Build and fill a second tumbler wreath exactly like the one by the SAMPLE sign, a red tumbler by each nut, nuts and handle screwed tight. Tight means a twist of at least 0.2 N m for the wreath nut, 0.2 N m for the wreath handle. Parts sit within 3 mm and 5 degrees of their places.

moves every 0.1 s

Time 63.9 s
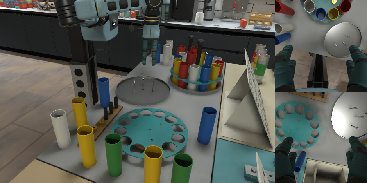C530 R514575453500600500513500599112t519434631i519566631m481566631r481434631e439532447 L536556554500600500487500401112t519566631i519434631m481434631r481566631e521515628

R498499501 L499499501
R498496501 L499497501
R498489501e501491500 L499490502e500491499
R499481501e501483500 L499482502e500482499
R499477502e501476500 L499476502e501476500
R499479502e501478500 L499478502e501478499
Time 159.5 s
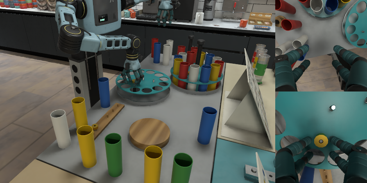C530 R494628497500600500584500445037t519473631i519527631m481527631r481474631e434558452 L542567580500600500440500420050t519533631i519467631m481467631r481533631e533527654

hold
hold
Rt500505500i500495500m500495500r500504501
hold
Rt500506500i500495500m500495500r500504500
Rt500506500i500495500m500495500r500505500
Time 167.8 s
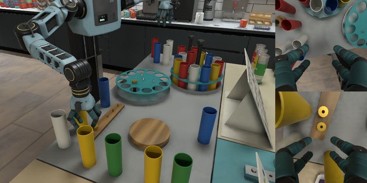C530 R453626402500600500600500492038t519473631i519527631m481527631r481473631e395555450 L542567580500600500440500420050t519533631i519467631m481467631r481533631e533527654

R499515502
hold
hold
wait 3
R500499501
R501499501
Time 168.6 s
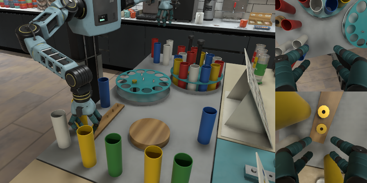C530 R453630403500600500600500492038t519473631i519527631m481527631r481473631e396556450 L542567580500600500440500420050t519533631i519467631m481467631r481533631e533527654

hold
R501499502
hold
hold
hold
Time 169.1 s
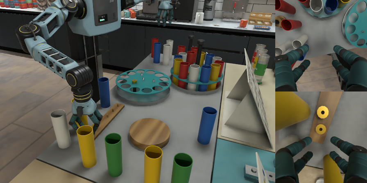C530 R453630403500600500600500492038t519473631i519527631m481527631r481473631e396556450 L542567580500600500440500420050t519533631i519467631m481467631r481533631e533527654

R500507507
R500515512
R500520512
R500520507
R500518503
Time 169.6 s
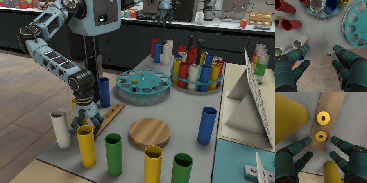C530 R453637406500600500600500492038t519473631i519527631m481527631r481473631e396558451 L542566580500600500440500420050t519533631i519467631m481467631r481533631e533527654

R500517501
R499516501
R500514501
R499509501500500500500
hold
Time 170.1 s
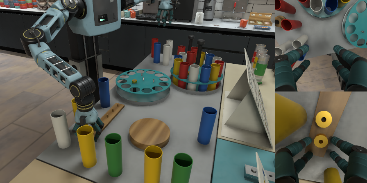C530 R453643406500600500600500492038t519473631i519527631m481527631r481473631e398561451 L542567580500600500440500420050t519533631i519467631m481467631r481533631e533527654

hold
hold
Rt500511500i500489500m500488500r500512500
hold
Rt500502500i500496499m500496499r500505499
Rt500510496i500482493m500483493r500518493
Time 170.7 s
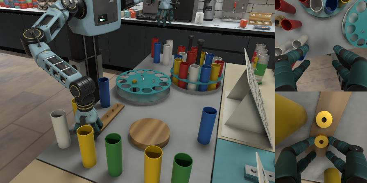C530 R453642406500600500600500492024t519481631i519520631m481518631r481482631e398561451 L541567580500600500440500420050t519533631i519467631m481467631r481533631e533527654

Rt500520490i500469484m500471484r500530484
Rt500527486i500461477m500464477r500536477
R499489501t500525487i500463478m500476484r500524484
R499470501t500525489m500477486r500522486
R500448500
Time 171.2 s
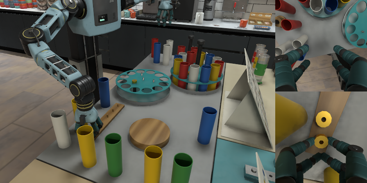C530 R453641406500600500600500492019t519483629i519518630m481505625r481495625e397560451 L542567579500600500440500420050t519533631i519467631m481467631r481533631e533527654

R499430500m500477485r500523485
R499421501
R499416501t500523489i500464479m500479486r500522486
R502426505501492500500t500522490i500465481m500480487r500520487
R507444511501478500500t500521490i500466482m500481488r500519488
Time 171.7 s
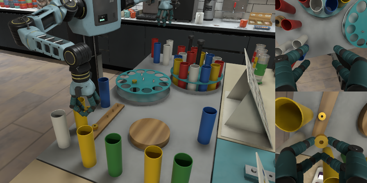C530 R453613406500600499600500492019t519483630i519518630m481505626r481495626e391549450 L541567580500600500440500420050t519533631i519467631m481467631r481533631e533527654

R513465518501464500500t500521491m500482489
R516481522500456500500i500467482r500518489
R517489523500453500500t500520491m500483489
R517493523500452500500i500468483
R517495524500452500500t500520492m500483490r500517490
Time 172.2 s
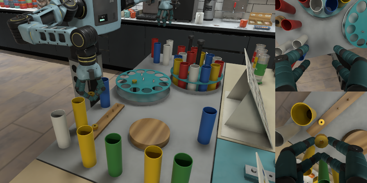C530 R459600414500600500587500550019t519483630i519518630m481505626r481495626e391548450 L542567580500600500440500420050t519533631i519467631m481467631r481533631e533527654

R517497524500452500500
R517498524500452500500
R518499524500453500500
R518499524500453500500t500519492i500469485m500484491
R518500524500453500500
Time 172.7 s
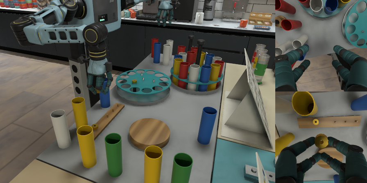C530 R467599424500600500536500593019t519483630i519518630m481505626r481494626e394550449 L542567580500600500440500420050t519533631i519467631m481467631r481533631e533527654

R517500524500452500500i500470485m500485491r500516491
R517500524500452500500
R517500524500453500500t500518492r500515491
R517500524500453500500
R518500524500453500500
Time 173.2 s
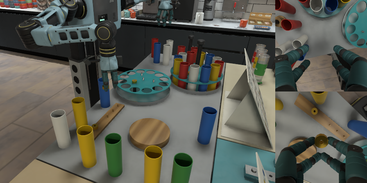C530 R474600433500600500468500595020t519483630i519518631m481505626r481494626e399552448 L542567580500600500440500420050t519533631i519467631m481467631r481533631e533527654

R518500524500452500500
R518500524500452499500
R518501524500452499500
R517501524500453499500e516504499
R517501524500453500500e518504499
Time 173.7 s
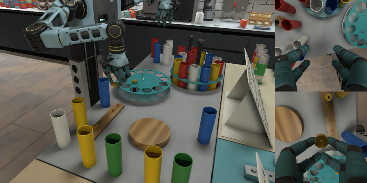C530 R482600443500600500415500553020t519483630i519518631m481505626r481494626e406555448 L542567580500600500440500420050t519533631i519467631m481467631r481533631e533527654

R517500524500453500500e519503499
R518501525500452500500e520503499
R518501525500452499500e520504500
R518501524500452499500
R518500524500453499500
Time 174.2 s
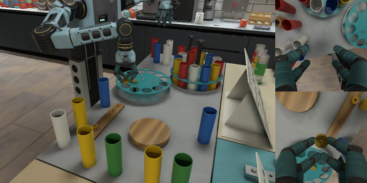C530 R488601452500600500400500494020t519483630i519518631m481505626r481494626e413556448 L542567580500600500440500420050t519533631i519467631m481467631r481533631e533527654

R518500524500453499500
R518501525500453499500
R518501525500452500500
R518501525500452500500
R518501524500452499500
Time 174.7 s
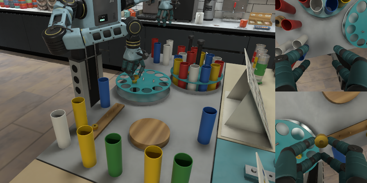C530 R497601463500600500431500427020t519483630i519518631m481505626r481494626e423558449 L542567580500600500440500420050t519533631i519467631m481467631r481533631e533527654

R517502524500453499500
R518501524500453499500
R518502525500453499500
R518501525500452499500
R518502525500452499500
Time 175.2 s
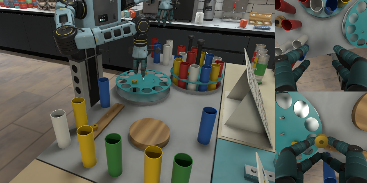C530 R505603474500600500493500400020t519483630i519518631m481505626r481494626e432558452 L542567580500600500440500420050t519533631i519467631m481467631r481533631e533527654

R518502525500452500500
R518502525500453500500
R518501525500453499500
R518503525500453499500
R518507525500452499500
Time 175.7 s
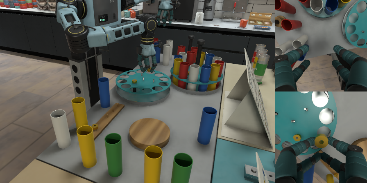C530 R512604484500600500558500418020t519483630i519518631m481505626r481494626e442558455 L542567580500600500440500420050t519533631i519467631m481467631r481533631e533527654

R518512525500452499500
R519515525500452499500
R517516524500455499500
R516516522500459499500
R512514518500466499500
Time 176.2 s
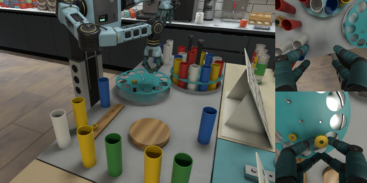C530 R520610494500600500596500471020t519483630i519518631m481505626r481494626e451558461 L542567580500600500440500420050t519533631i519467631m481467631r481533631e533527654

R509510514500474499500
R506506509500482499500
Rt500517493m500486492r500515492
hold
hold
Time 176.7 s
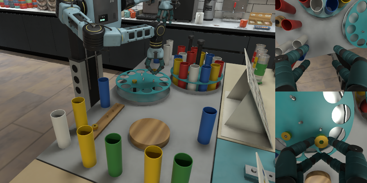C530 R523613498500600500600500497020t519483630i519518631m481505626r481494626e454558464 L542567580500600500440500420050t519533631i519467631m481467631r481533631e533527654

hold
hold
hold
R498500500
R497500499
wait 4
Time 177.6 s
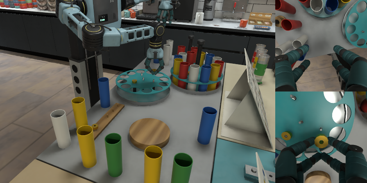C530 R523613498500600500600500497020t519483630i519518631m481505626r481494626e454558463 L542567580500600500440500420050t519533631i519467631m481467631r481533631e533527654

R498506504
R498513507
R498519507
R499521504
R499520501500500500500
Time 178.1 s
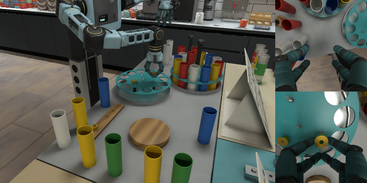C530 R523619500500600500600500497020t519483630i519518631m481505626r481494626e454561465 L542567580500600500440500420050t519533631i519467631m481467631r481533631e533527654

R498518500
R498512500
hold
hold
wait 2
R499503499
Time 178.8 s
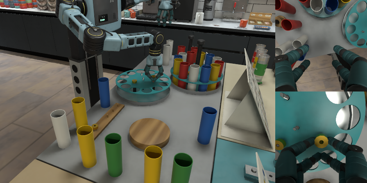C530 R522623500500600500600500497020t519483630i519518631m481505626r481494626e454562465 L542567580500600500440500420050t519533631i519467631m481467631r481533631e533527654

R499506499
R499506500
hold
hold
hold
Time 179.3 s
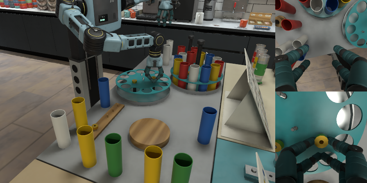C530 R523625500500600500600500497020t519483630i519518631m481505626r481494626e454563466 L542567580500600500440500420050t519533631i519467631m481467631r481533631e533527654

R499502500
R499504500
R499506500
R498506500500504500500
R495505501500523500500
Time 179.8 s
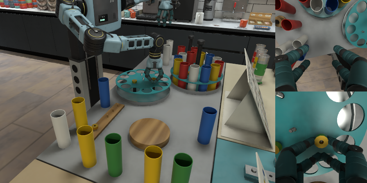C530 R523627500500600500600500494020t519483630i519518631m481505626r481494626e454564466 L542567580500600500440500420050t519533631i519467631m481467631r481533631e533527654

R491502502500545500500e493512501
R490500504500562500500
R490500506500570500500
R491500507500572500500
R493500509500573500500
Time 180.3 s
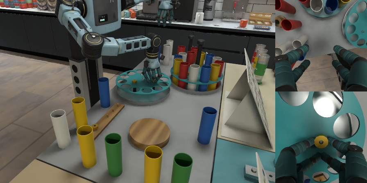C530 R519627502500600500559500419020t518483630i519518630m481505626r481494626e451569467 L542567580500600500440500420050t519533631i519467631m481467631r481533631e533527654

R495500510500573500500
R497500511501573500500e499517512
R499500511501573500500e500518514
R502500511501573500500e501518516
R504500510500573500500e504516517
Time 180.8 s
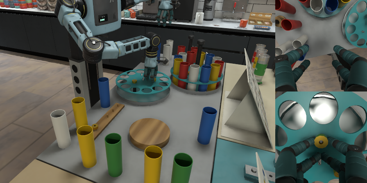C530 R519627506500600500459500409020t518482630i519518630m481505626r481494626e451575471 L542567580500600500440500420050t519533631i519467631m481467631r481533631e533527654

R506500508500572500500e505515518
R508500506500572500500
R509500504500572500500
R510500502500573500500
R510500500500573500500e507504512
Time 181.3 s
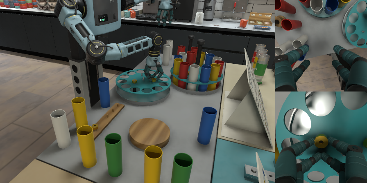C530 R523628509500600500401500489020t518482630i519518630m481505626r481494626e452581478 L542567580500600500440500420050t519533631i519467631m481467631r481533631e533527654

R510500498500573500500e508498506
R509500495500572500500e507497505
R508500493500572500500e506496502
R507500491500572499500e503499503
R505500490500573499500e503497500
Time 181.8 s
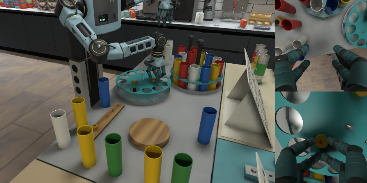C530 R527628507500600500440500580020t518483630i519518631m481505626r481494626e455580481 L542567580500600500440500420050t519533631i519467631m481467631r481533631e533527654

R503500489500573499500e500500501
R500500488500573500500e500498497
R498500488500572500500e498502499
R496500488500572500500
R494500489500568500500
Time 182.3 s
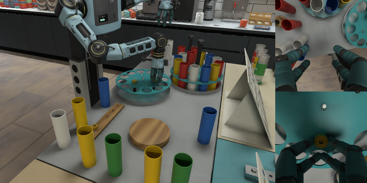C530 R527628503500600500539500592020t518483630i519518630m481505626r481494626e454581480 L542567580500600500440500420050t519533631i519467631m481467631r481533631e533527654

R494500492500549500500
R496500496500527500500
Rt500516494i500471485r500514492
R498500499
hold
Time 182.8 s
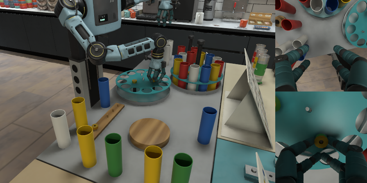C530 R526628501500600500567500574020t519482630i519518631m481505626r481494627e453583482 L542567580500600500440500420050t519533631i519467631m481467631r481533631e533527654

hold
Rt500509497i500484494m500493496r500507496
Rt500501500i500501500m500501500r500501500
Rt500498500i500502500m500502500r500498500
Rt500496500i500503500m500504500r500496500
Rt500491500i500506500m500512502r500487502
Rt500493501i500507500m500515503r500485503
Ri500505500m500514503r500486503
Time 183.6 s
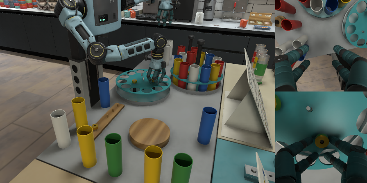C530 R526628501500600500567500574035t519475630i519526631m481516628r481484628e453583481 L542567580500600500440500420050t519533631i519467631m481467631r481533631e533527654

Ri500501500m500509502r500491502
R500499501500488500500m500506501r500494501
R502498504500468500500m500504501r500497501
R504497507500448500500r500498501
R503497509500437499500
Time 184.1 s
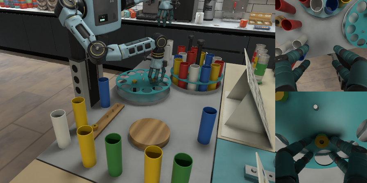C530 R527627502500600500544500590038t519473631i519527631m481526631r481474631e454581480 L542567580500600500440500420050t519533631i519467631m481467631r481533631e533527654

R501499510500433500500
R499499511500432500500
R496499510500431500500
R494499510500431499500
R492500508500432500500
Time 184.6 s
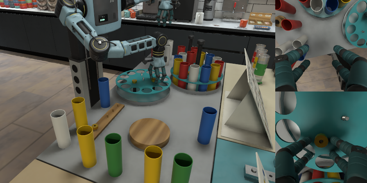C530 R527627507500600500450500586037t519473631i519527631m481526631r481474631e456576477 L542567580500600500440500420050t519533631i519467631m481467631r481533631e533527654

R491499508500432500500e500492492
R490499506500432500500e499493492
R489499504500432500500
R488500502500432500500
R488499499500432500500
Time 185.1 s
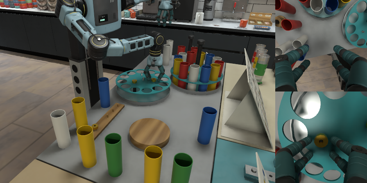C530 R523627509500600499400500507037t519473631i519527631m481526631r481474631e456572473 L542567580500600500440500420050t519533631i519467631m481467631r481533631e533527654

R488500497500432500500
R489499495500432500500
R490499494500431500500
R491499492500431500500
R493499491500431500500
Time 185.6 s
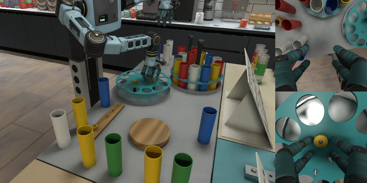C530 R519627507501600500439500420037t519473631i519527631m481526631r481474631e454567467 L542567580500600500440500420050t519533631i519467631m481467631r481533631e533527654

R494500490500432500500
R497499489500432500500
R498500489500432500500
R501499489500432500500
R503499490500432500500
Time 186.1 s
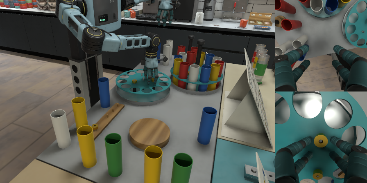C530 R519627503500600500532500405037t519473631i519527631m481526631r481474631e453562464 L542567580500600500440500420050t519533631i519467631m481467631r481533631e533527654

R505499491500432500500
R507499492500432500500
R507500494500431500500
R509499496500431499500
R507500498500443500500
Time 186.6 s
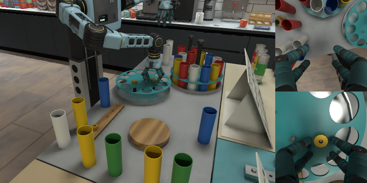C530 R522627500500600500597500474037t519473631i519527631m481526631r481474631e455558464 L542567580500600500440500420050t519533631i519467631m481467631r481533631e533527654

R505499499500464499500
hold
hold
hold
hold
Rt500506500i500494500m500495500r500506500
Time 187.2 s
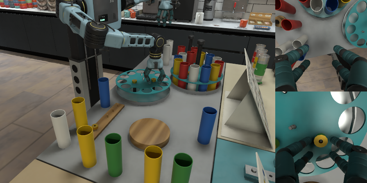C530 R523627500500600500600500506037t519473631i519527631m481526631r481474631e457557465 L542567580500600500440500420050t519533631i519467631m481467631r481533631e533527654

Rt500504499i500496499m500497499r500504499
Rt500512497i500482495m500482495r500519495
Rt500505500i500496500m500496500r500505500
Rt500500501i500498501m500498501r500503501
Rt500497501i500504501m500500502r500499502
